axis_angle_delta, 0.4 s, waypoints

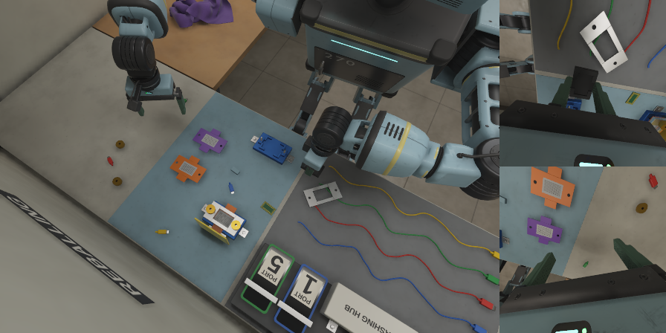R 477 -454 151, 0 0 -100, 48 -88 0, 110. L 415 2 74, 0 0 -100, 99 -15 0, 39. Base. Camera 793 -17 811, -37 -18 -91, -43 90 -1

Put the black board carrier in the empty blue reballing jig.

right position: 0.0 0.0 0.0; rotation: 0.93 -0.37 0.08 0.1
left position: -2.9 -10.9 -0.3; rotation: -0.13 0.09 0.99 1.8; gripper: 3.0
